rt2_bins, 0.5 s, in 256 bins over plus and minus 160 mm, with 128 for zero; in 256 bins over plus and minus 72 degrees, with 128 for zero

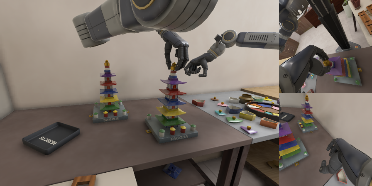R 465 -153 212, -20 28 -94, 81 58 0, 24, tips 16 20 106, 17 74 107, 6 44 74, -10 41 66, -22 39 59. L 357 36 282, 0 0 -100, 91 42 0, 22, tips 15 -28 124, 23 -65 125, 6 -65 125, -9 -41 58, -22 -41 52. Camera -125 319 334, 92 -27 -29, -28 -96 1

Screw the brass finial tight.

0 128 128 128 128 128 128 190 128 128 128 128 128 128 128 128 128 128 128 128 128 128 128 128 128 129 128 128 128 179 128 130 128 128 127 128 128 126 128 128 128 131 128 129 131
